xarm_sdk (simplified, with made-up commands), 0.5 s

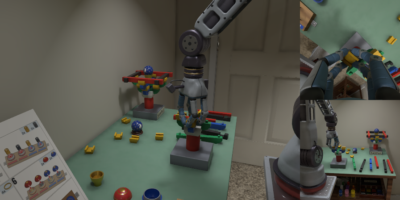R 637 -56 942, 0 0 -100, 71 -71 0, 6, tips 19 -11 146, 18 11 146, -18 11 146, -18 -11 146. Base. Camera 494 672 1263, 35 -88 -32, -93 -36 -2
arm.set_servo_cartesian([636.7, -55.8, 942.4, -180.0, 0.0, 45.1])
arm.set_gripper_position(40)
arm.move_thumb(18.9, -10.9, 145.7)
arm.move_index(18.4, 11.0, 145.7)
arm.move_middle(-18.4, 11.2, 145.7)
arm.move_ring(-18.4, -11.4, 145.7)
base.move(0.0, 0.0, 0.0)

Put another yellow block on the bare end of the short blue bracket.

arm.set_servo_cartesian([636.8, -55.7, 942.7, -180.0, 0.0, 45.1])
arm.set_gripper_position(52)
arm.move_thumb(18.9, -11.9, 145.7)
arm.move_index(18.4, 12.2, 145.8)
arm.move_middle(-18.4, 12.3, 145.8)
arm.move_ring(-18.4, -12.6, 145.9)
base.move(0.1, 0.0, 0.0)
